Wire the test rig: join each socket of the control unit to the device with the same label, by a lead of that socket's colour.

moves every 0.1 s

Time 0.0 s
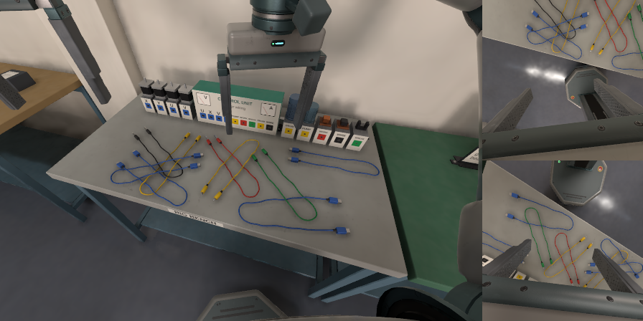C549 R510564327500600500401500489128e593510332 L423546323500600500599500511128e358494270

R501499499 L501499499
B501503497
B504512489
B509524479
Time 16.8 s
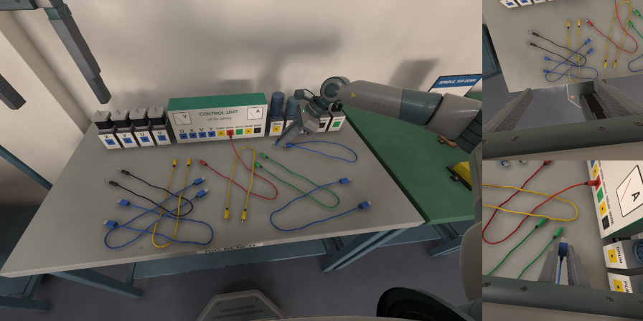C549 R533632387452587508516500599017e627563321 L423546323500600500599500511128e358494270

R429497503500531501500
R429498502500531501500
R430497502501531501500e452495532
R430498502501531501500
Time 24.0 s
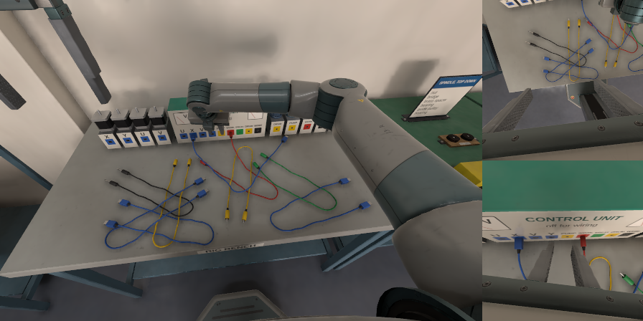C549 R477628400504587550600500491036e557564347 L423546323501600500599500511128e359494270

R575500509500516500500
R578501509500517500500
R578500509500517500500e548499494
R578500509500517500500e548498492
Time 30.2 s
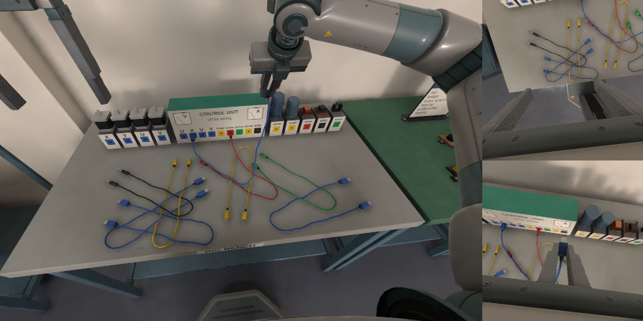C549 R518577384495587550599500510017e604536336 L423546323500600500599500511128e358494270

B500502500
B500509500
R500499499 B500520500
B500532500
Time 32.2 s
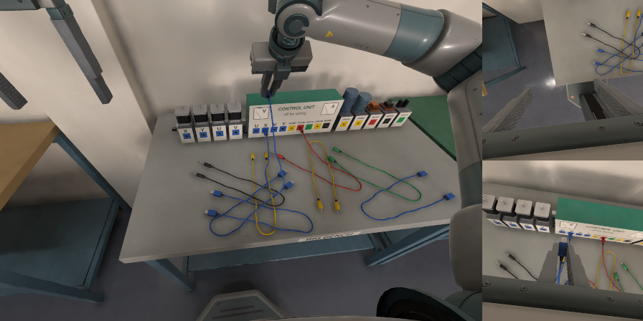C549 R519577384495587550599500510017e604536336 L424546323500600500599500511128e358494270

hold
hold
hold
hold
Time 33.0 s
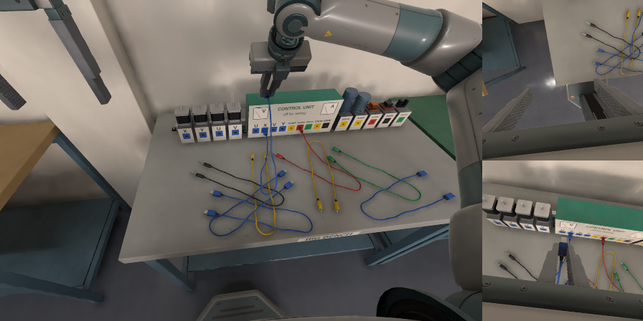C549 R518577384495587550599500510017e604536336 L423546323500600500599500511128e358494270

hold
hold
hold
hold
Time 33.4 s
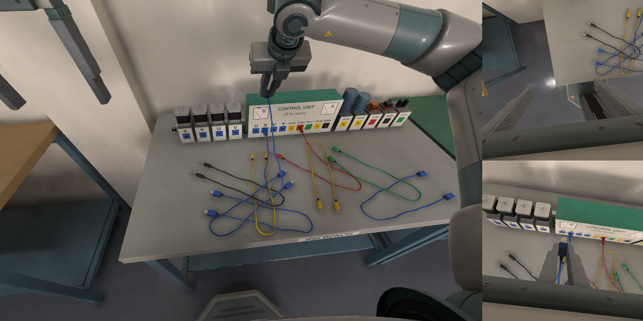C549 R518577384495587550599500510017e604536336 L423546323500600500599500511128e358494270

R487500498
R472502498
R453504497
R440505496
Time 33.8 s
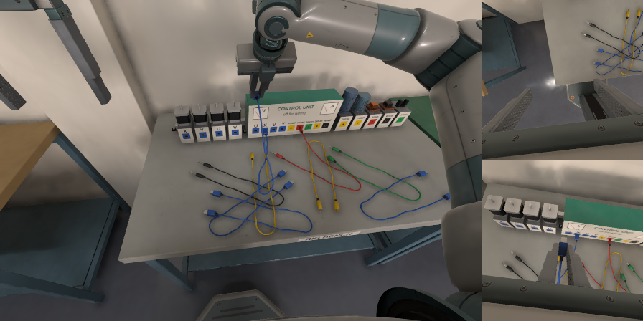C549 R508578384495587550599500510017e596535339 L423546323500600500599500511128e358494270

R432506496
R429506495
R428506495e430499513
R429505495e430499509
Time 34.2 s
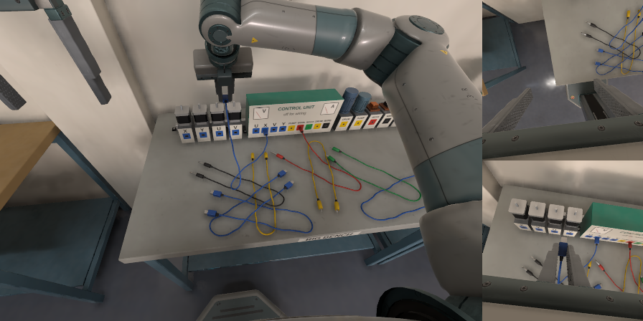C549 R484581383495587549599500510017e574535345 L423546323500600500599500511128e358494270

R429505495e431500505
R429506495e431501501
R429507496
R431510497
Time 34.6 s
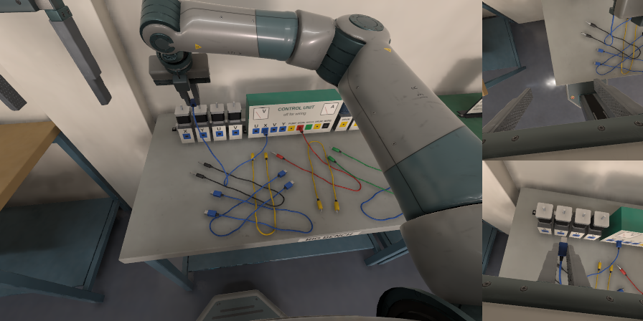C549 R462583382495587549599500510017e550535346 L423547323500600500599500511128e358494270

R438520499501499501500
R448535502
R466550506
R484561510
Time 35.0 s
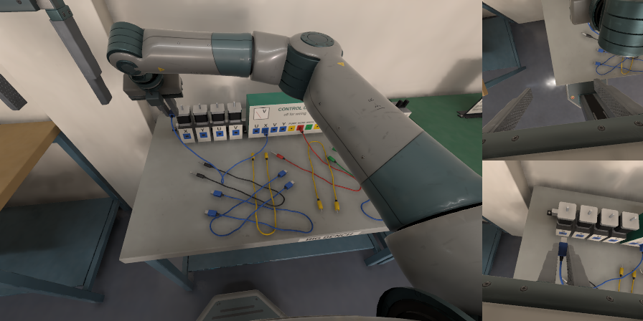C549 R443594383495587549599500511017e532541344 L424547323500600500599500511128e359494270

R498567512
R504570512
R505569512
R505565512
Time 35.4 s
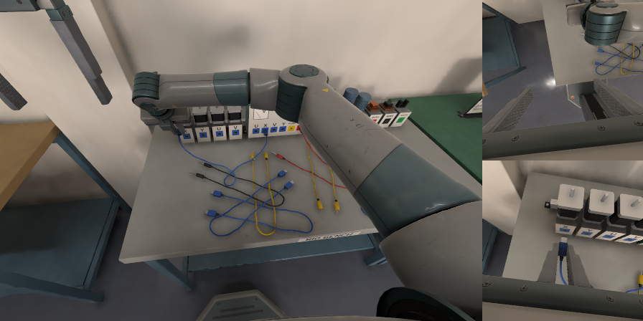C549 R443620388494587550599500511017e531555345 L424547323500600500599500511128e359494270

R503556514500500500500
R502547516
R501535518
R500526517
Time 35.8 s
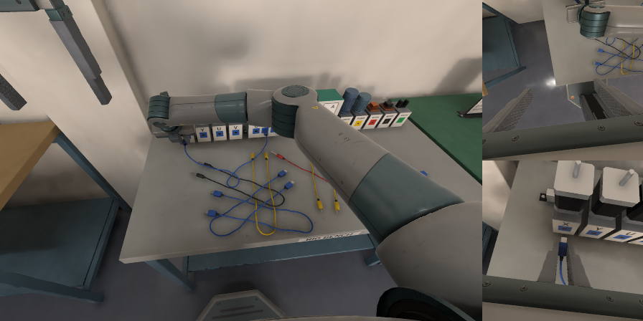C549 R443636394495587549599500511017e530566343 L423547323500600500599500511128e359494270

R500514512
hold
hold
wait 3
R501499501
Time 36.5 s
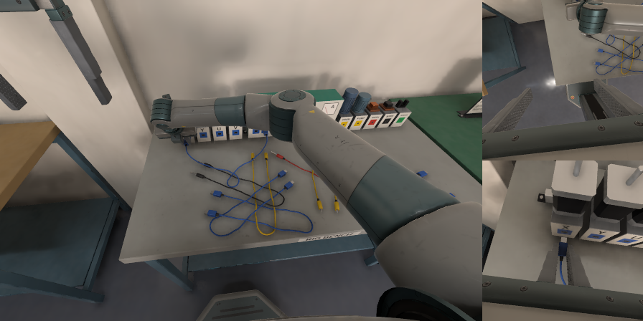C549 R443639396495587550599500511017e529568343 L423547323500600500599500511128e359494270

R500499502501499500500
R500499504
R500499506
R500499507
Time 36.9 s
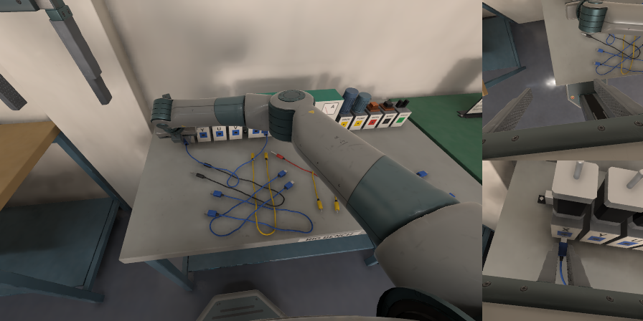C549 R442639398494586550599500512017e528568343 L423547323500600500599500511128e359494270

R500499508
R499498510
R499498514
R499498518
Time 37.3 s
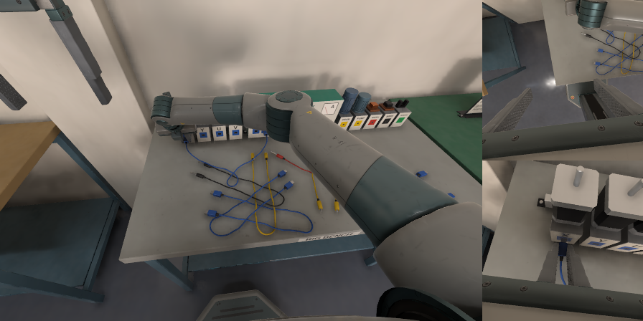C549 R442639401495587550599500512017e526568342 L423547323500600500599500511128e358494270

R499498520
R499498519
R500499516
R501499506
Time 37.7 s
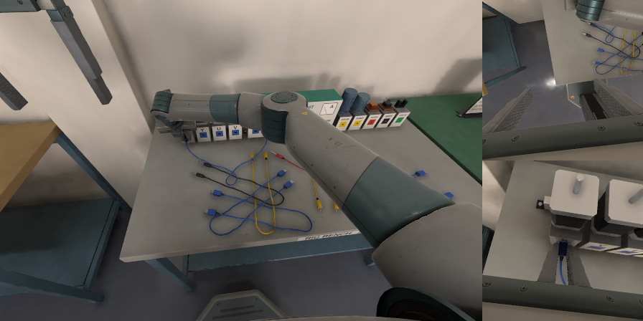C548 R441639404495588547599499511017e523568343 L423546323500600500599500511128e358495272

R502499499
R502499497
hold
R502499498501500501500
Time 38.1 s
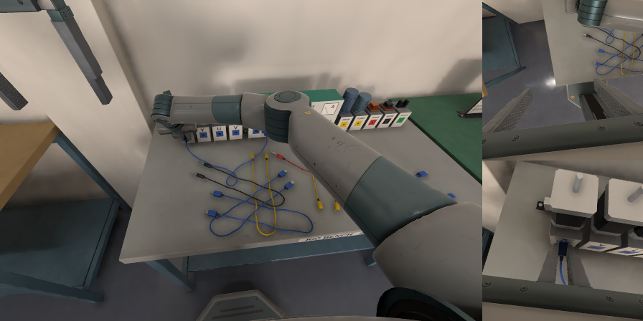C549 R442639402495586550599500511017e526568342 L423547323500600500599500511128e359494270

hold
hold
hold
R501499498500500500510
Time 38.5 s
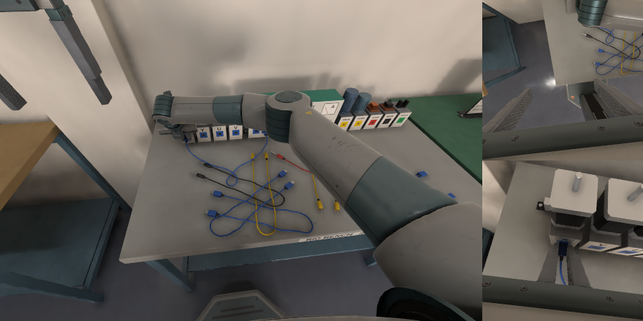C549 R442639402494586550599500511017e527568342 L424547323500600500599500511128e359494270

hold
hold
hold
R502492495
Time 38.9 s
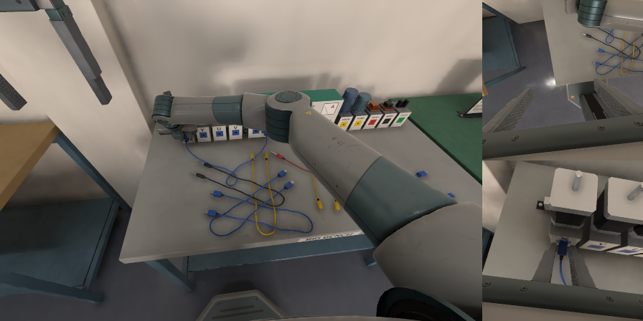C549 R442639402494586550599500511027e526568342 L424547323500600500599500511128e359494270

R502481489
R504469479
R505461466499500500500
R506462459e510475506
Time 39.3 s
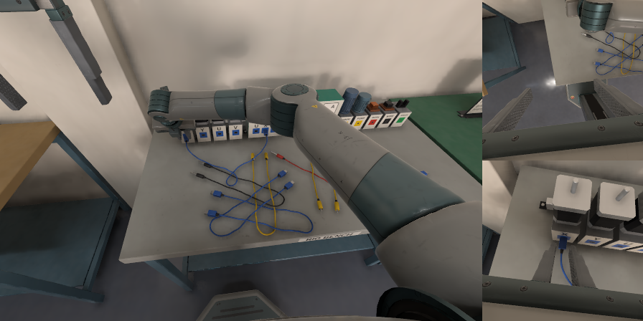C549 R443631396494586550599500512027e530564344 L424547323500600500599500511128e359494270

R506469460e508481504
R506480469e503488502
R504489482500501500500e502495501
hold
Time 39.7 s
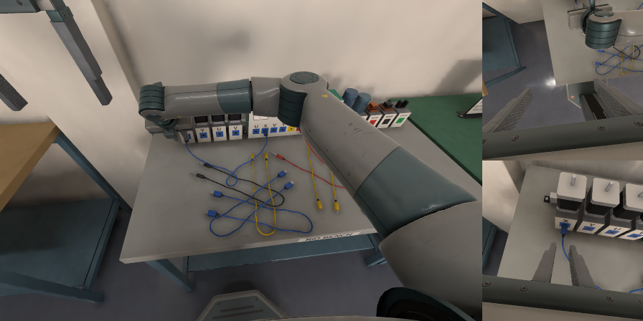C549 R444623385494586550599500511027e533558345 L423547323500600500599500511128e358494270

R502499497
hold
hold
hold
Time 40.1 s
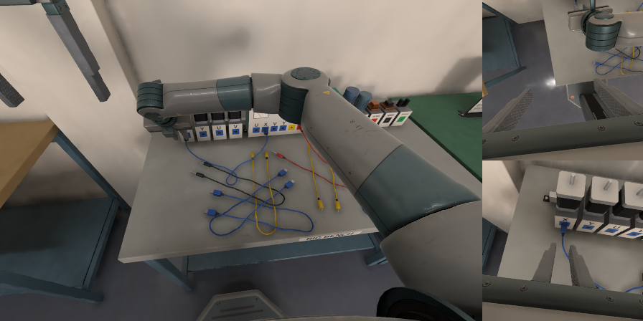C549 R444621384494586550599500511027e533557345 L424545323500600500599500511128e359494270

hold
B500496500
B500485500
B500470500
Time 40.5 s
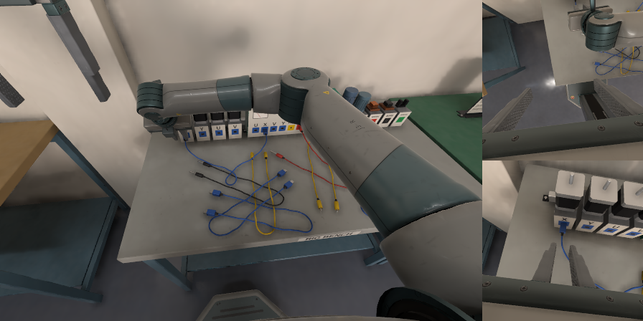C549 R445622384495586550599500511027e534557345 L424546323501600500599499511128e361494270

B501456501
B501446500
B501442500
B500445500
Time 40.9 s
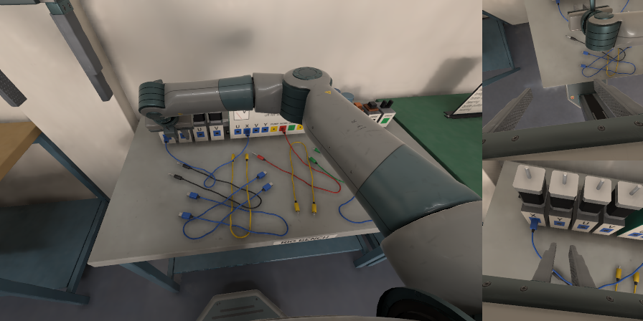C549 R445621385494586550599501511027e533557345 L424545323500600500599500511128e359493270

B501453500
B500466500
B500482500
hold
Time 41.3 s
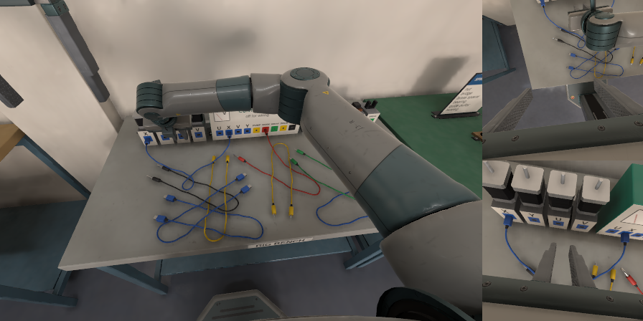C549 R443621384494586550599501511027e531557345 L423545323500600500599500511128e357494270

hold
hold
hold
hold
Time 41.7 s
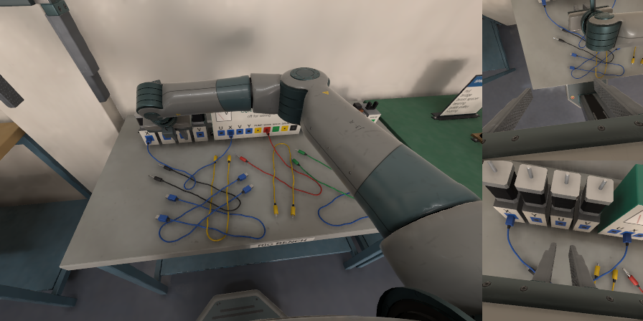C549 R444622384495586550599500511027e533557345 L423546323501600500599499511128e360494270

hold
hold
hold
hold
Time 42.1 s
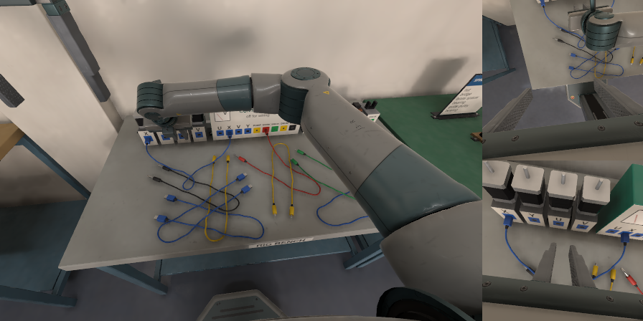C549 R444621384494586550599500511027e532557345 L423545323500600500599500511128e359494270

hold
hold
hold
R515500498500498500540
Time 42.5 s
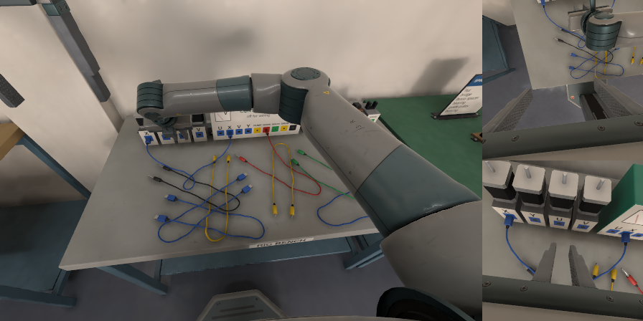C549 R444622384494586550599500511027e533557345 L424545323500600500599500511128e359494270

R529501497500497500540
R548502496500495500540
R561503494500493500515
R570504494500492500500
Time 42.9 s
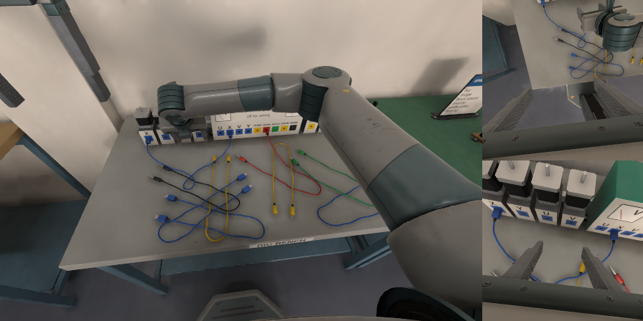C549 R457622383492586550599500516081e548557347 L424545323501600500599499511128e359494270

R572504493500491500500
R572505493499492500500e578499496
R572505493499492500500
R572504493499492500500
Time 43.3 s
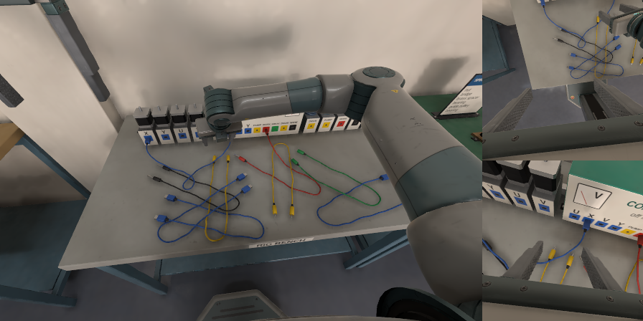C549 R481624381486586549597501526081e574557346 L423545323501600500599500511128e358494270

R572504493500492499500
R572504493500491499500e577500475
R572505493500491500500e574497470
R572504493499492500500
